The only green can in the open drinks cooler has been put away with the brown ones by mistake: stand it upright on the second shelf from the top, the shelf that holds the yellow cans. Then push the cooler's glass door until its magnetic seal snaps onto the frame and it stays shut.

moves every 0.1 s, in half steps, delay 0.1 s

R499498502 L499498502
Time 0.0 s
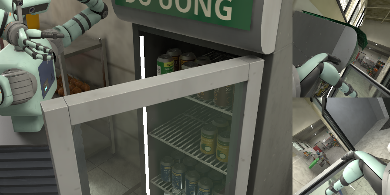C528 R436563453599515492490513401081t513490603i518589604m503590605e352591434 L445554569513521403402517490081t513510603i518411604m503411605e438590667

R509500508500496504500
R525504520499492509500
R542510531498486515500
R555514540496480518500
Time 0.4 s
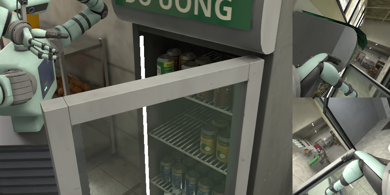C528 R439564456598520496494512401081t513490603i518589604m503590605e355589434 L444554570513521403402517490081t513510603i518411604m503411605e438590667

R564520545496478521500
R568524550497474524500
R570526554497472524500
R569528555497472524500
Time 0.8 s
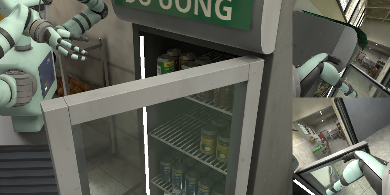C528 R454570466592536512510510401081t513490603i518589604m503590605e372584430 L445554570513521403402517490081t513510603i518411604m503411605e438590667

R566530556495470523500e617514498
R565530558495470523500
R562530560493470522500
R559532561492470521500
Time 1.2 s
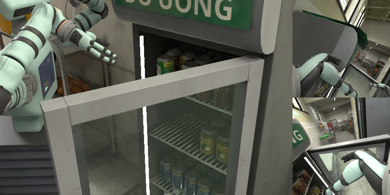C528 R467577477581551528527510404081t513490603i518589604m503590605e398587429 L445554569513521403402517490081t513510603i518411604m503411605e438590667

R553530562491470518500
R550528564491468518500
R547528567489466517500
R544528570490466512500
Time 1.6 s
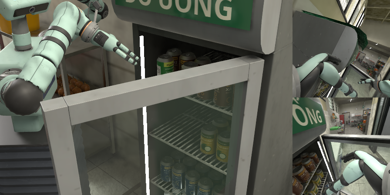C528 R481586493561567542549509414081t513490603i518589604m503590605e416589434 L445554570513521403402517490081t513510603i518411604m503411605e438590667

R539528569490466508500
R536530570492464505500
R533530568496462502500
R532530565498462499500e548548525
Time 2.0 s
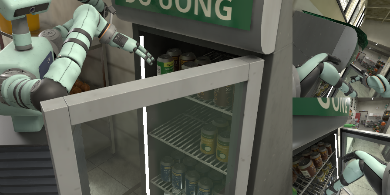C528 R489593507546574550567508427081t513490603i518589604m503590605e429593441 L445554570513521403402517490081t513510603i518411604m503411605e438590667

R532532562500462496500
R530532561504462493500
R527530562508464491500
R526528561512466489500
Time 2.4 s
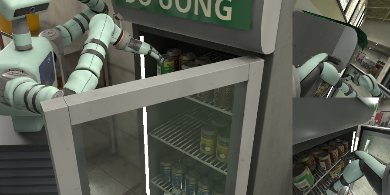C528 R496601524529573562588506452081t513490603i518589604m503590605e439603447 L445554570513521403402517490081t513510603i518411604m503411605e438590667

R522526556513468487500
R520524548515474488500
R516518538514478490500
R510514530510482492500e510548518
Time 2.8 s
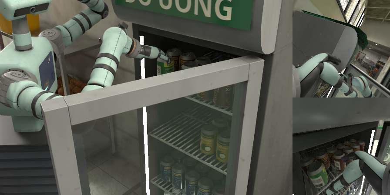C528 R501607536519565574596502473081t513490603i518589604m503590605e444616451 L445554570513521403402517490081t513510603i518411604m503411605e438590667

R504508519506490494500
hold
R497498501503500499500
hold
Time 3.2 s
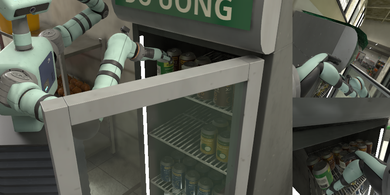C528 R503609540516562577598500479081t513490603i518589604m503590605e445623454 L445554570513521403402517490081t513510603i518411604m503411605e438590667

hold
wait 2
R496494500
hold
hold
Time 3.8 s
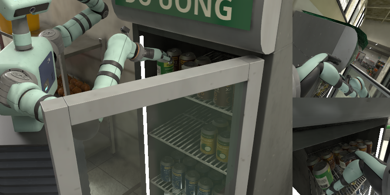C528 R503609540516561577598500479081t513490603i518589604m503590605e445623454 L445554570513521403402517490081t513510603i518411604m503411605e438590667

R499498502
R505508515
R511520531500498500500
R519528545
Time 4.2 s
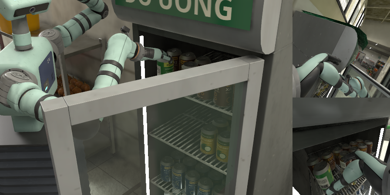C528 R503610541516561577598500479081t513490603i518589604m503590605e446623455 L445554570513521403402517490081t513510603i518411604m503411605e438590667

R521532553
R520534558
R519532557
R514530549501500498500e516524543
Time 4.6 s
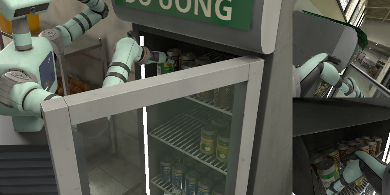C528 R507616550515561577598501480081t513490603i518589604m503590605e451626463 L445554570513521403402517490081t513510603i518411604m503411605e438590667

R511524540e513522536
R507518530e509510527
R505512522e507500516
R503504511 L497496498
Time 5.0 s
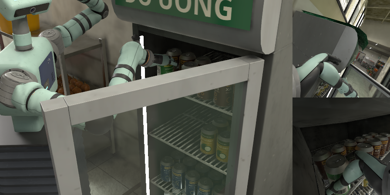C528 R511624562515561578598500481081t513490603i518589604m503590605e453630471 L445554570513521403402517490081t513510603i518411604m503411605e438590667

hold
R496496500
hold
hold
hold
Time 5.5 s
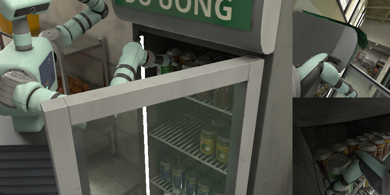C528 R512624563515561578598500480081t513490603i518590604m503590605e454629472 L445554570513521403402517490081t513510603i518411604m503411605e438590667

Rt500505501m500494500
Rt500511501m500489500
Rt500511501m500488500
Rt500512500m500488500
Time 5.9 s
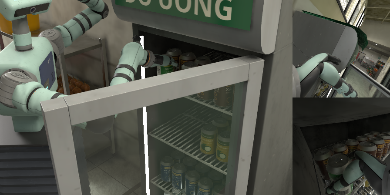C528 R512624563515561578598500480081t513492604i518590604m503586605e454629472 L445554570513521403402517490081t513510603i518411604m503411605e438590667

Rt500501500i500497501m500501500
Rt500509501i500491503m500499500
Rt501520500i500484504m500495500
Rt502533494i499475502m500487498
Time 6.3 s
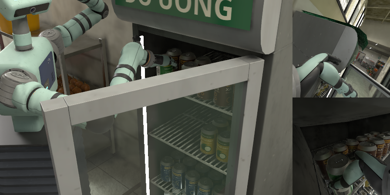C528 R512624563515561578598500481068t513502605i518588605m503578605e454629472 L445554570513521403402517490081t513510603i518411604m503411605e438590667

R496494495t502532494i499478501
R494486491i500483501m500489499
R490480482t502533494i500489501
R484478469
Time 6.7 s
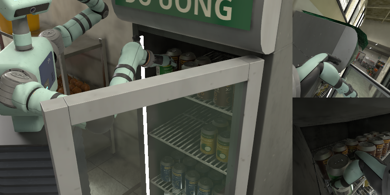C528 R511624562515561578598500480058t512506605i517576607m503576605e454629471 L445554570513521403402517490081t513510603i518411604m503411605e438590667

R478482456500498500500t503531494
R474486444
R471494437
R473504434
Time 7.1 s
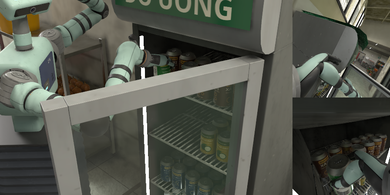C528 R508621555515561578598500481058t512506605i517577607m503576605e450628463 L445554570513521403402517491081t513510603i518411604m503411605e438590667

R478514437498498499500e463522451
R484520447
R490516463500498500500
R493504484
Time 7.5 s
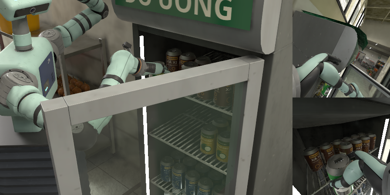C528 R503624540515561578598500482058t512506605i517577607m503576605e442632452 L445554570513521403402517491081t513510603i518411604m503411605e438590667

hold
hold
R497496501
R496508491
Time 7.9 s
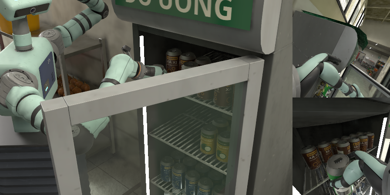C528 R503625538514561578598500482058t512506605i517577607m503576605e440632450 L445554570513521403402517491081t513510603i518411604m503411605e438590667

R497528475
R498550466500498500500
R501572465
R504586472500498500500
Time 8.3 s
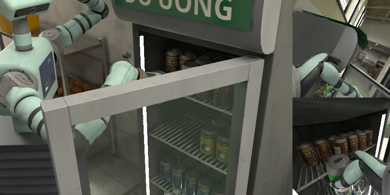C528 R503632534514561578598500483058t512506605i517577607m503576605e436636447 L445554570513521403402517491081t513510603i518411604m503411605e438590667

R507596481500498500500e463560498
R510600492e470562510
R512602500500498500500e478556517
R520600510e489552526
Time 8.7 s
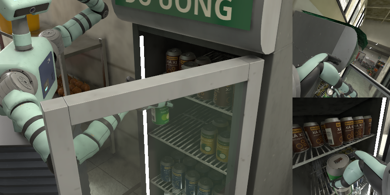C528 R505653530512561578599500484058t512506605i517577607m503576605e428649446 L445554569513521403402517490081t513510603i518411604m503411605e438590667

R529592521498498499500e502548539
R538582538e518540554
R546568555
R550550567500500500500t504532494i500488500
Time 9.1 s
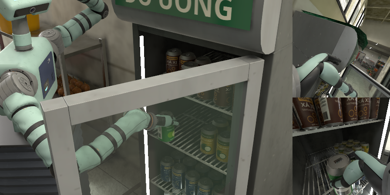C528 R510673533511561578599500486058t512506605i517577607m503576605e428659454 L445554570513521403402517490081t513510603i518411604m503411605e438590667

R548532575
R540518572
R528510565
R519508549
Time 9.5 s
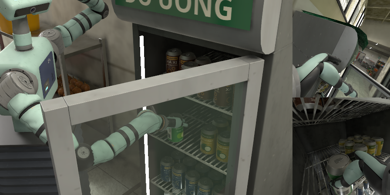C528 R522685549510561579599501487057t513507605i517576606m503576605e437662470 L445554570513521403402517490081t513510603i518411604m503411605e438590667

R513508536
R507508526
R503510514
R501506506
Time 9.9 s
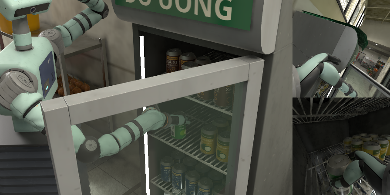C528 R525688558510561578599500487057t513507605i517577606m503576605e440663479 L445554570513521403402517490081t513510603i518411604m503411605e438590667

hold
hold
R497498501t501523497i500492501m500490499
Rt500508500i500497501m500497500
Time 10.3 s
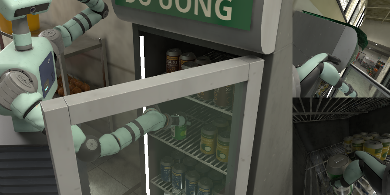C528 R526690559511561578599500486058t514507605i517577606m503576605e440663481 L445554570513521403402517490081t513510603i518411604m503411605e438590667

Rt500499500i500501500m500501500
Rt500499500m500501500
Rt500499500i500501500m500502500
Rt500499500i500502500m500502500
Rt500494499i500504500m500505500
Rt499487499i500507499m500510500
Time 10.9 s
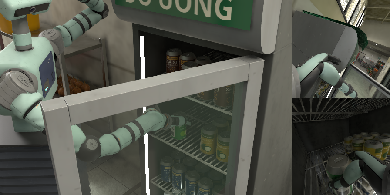C528 R526690559511561578599500486065t514503605i517581606m503579605e440663481 L445554570513521403402517490081t513510603i518411604m503411605e438590667

Ri500508498m500509500
Ri500507497m500505500
hold
Ri500501500
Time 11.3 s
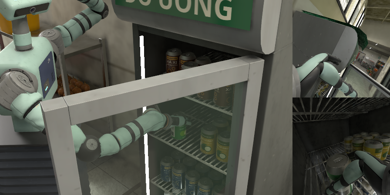C528 R526690559511561578599500486081t513491604i517590604m503588605e440663481 L445554570513521403402517490081t513510603i518411604m503411605e438590667

Ri500499501
hold
hold
hold
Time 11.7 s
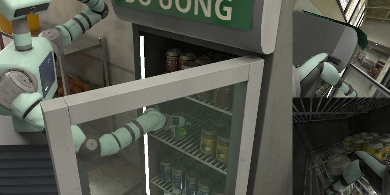C528 R526690559511561578599500486081t513490604i517589604m503588605e440663481 L445554570513521403402517490081t513510603i518411604m503411605e438590667

R496496495i500498501
R496494481
R492490464
R486482451498500499500e485500460
R481472441496502500500
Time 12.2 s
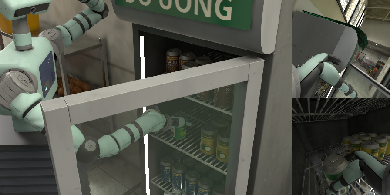C528 R525689555511561578599500486081t513490604i517588605m503588605e439663477 L445554570513521403402517490081t513510603i518411604m503411605e438590667

R475458435493504500500
R470444431493506500500
R464430433490508501500
R459422437487510501500
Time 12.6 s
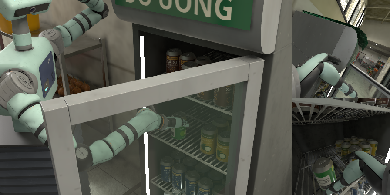C528 R520681541514565575598499483081t513490604i517588605m503588605e435661464 L445554570513521403402517491081t513510603i518411604m503411605e438590667

R459418441490510501500
R460416444490510501500e486452447
R459416446492512502500
R457416447492512502500
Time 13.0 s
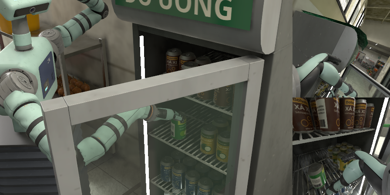C528 R512664528520571568597498475081t513490604i517588605m503588605e431651450 L445554570513521403402517491081t513510603i518411604m503411605e438590667

R459414446493510500500
R459412446496510500500
R459414446497510501500
R459414446497510501500e470442462
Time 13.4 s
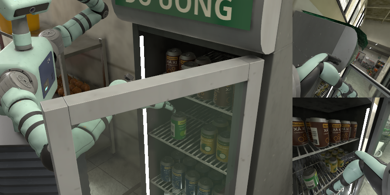C528 R504646516526574563594496466081t513490604i517588605m503588605e427638439 L445554570513521403402517491081t513510603i518411604m503411605e438590667

R461414445498510499500
R463414446497510498500
R463412446498510496500
R466410445498508496500
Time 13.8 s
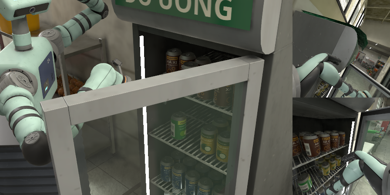C528 R495628503531575559591494459081t513490604i517588605m503588605e419624431 L445554570513521403402517491081t513510603i518411604m503411605e438590667

R467412444498508496500e453450477
R470412443498508496500e456452484
R472412443496508495500e455456486
R473412441497508493500
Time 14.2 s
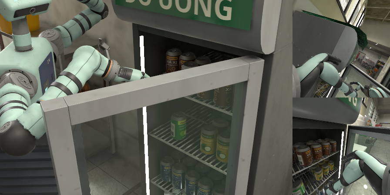C528 R489610491537574555588491453081t513490604i517588605m503588605e408613426 L445554570513521403402517491081t513510603i518411604m503411605e438590667

R473418438497508493500
R475420435497508493500
R478422430496508495500e466476498
R480428426498508496500
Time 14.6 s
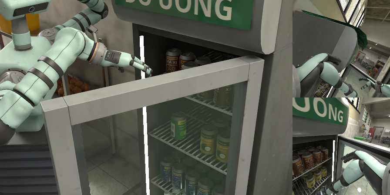C528 R484592476544574551584486448081t513490604i517588605m503588605e397604424 L445554570513521403402517491081t513510603i518411604m503411605e438590667

R481434422499510494500
R480438415499510494500
R481446410499512497500
R482452408502512497500
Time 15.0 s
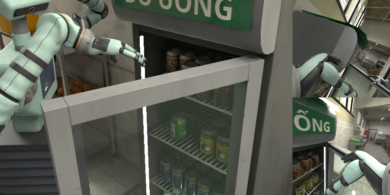C528 R480579461549573548581483444081t513490604i517588605m503588605e392602424 L445554569513521403402517491081t513510603i518411604m503411605e438590667

R483460407504514498500
R484470401504514498500
R486480399506514499500
R488488398509514501500
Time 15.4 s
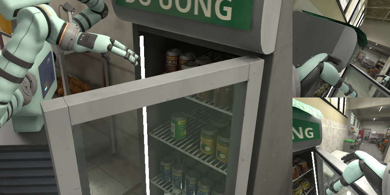C528 R477569437555570545575483436081t513490604i517588605m503588605e390601424 L445554569513521403402517491081t513510603i518411604m503411605e438590667

R488498395511516502500e500502500
R488508395512516503500e504504500
R490522399514514504500
R491534405517514506500
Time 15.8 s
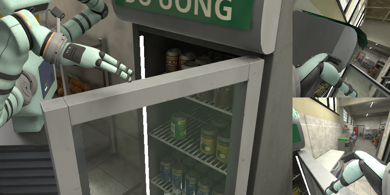C528 R474568414559567546568489428081t513490604i517588605m503588605e390601424 L445554569513521403402517491081t513510603i518411604m503411605e438590667

R493546420519512507500
R495554436518508509500
R497556456517506511500
R499548476512504510500
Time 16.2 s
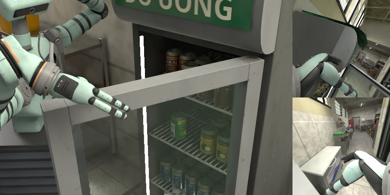C528 R473578396559563551563503423081t513490604i517588605m503588605e390602424 L445554569513521403402517491081t513510603i518411604m503411605e438590667

R499528490506502506500
hold
hold
hold
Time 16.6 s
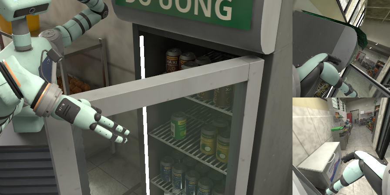C528 R473585392557562554562511422081t513490604i517588605m503588605e391604424 L445554569513521403402517491081t513510603i518411604m503411605e438590667

hold
hold
R497496505
hold
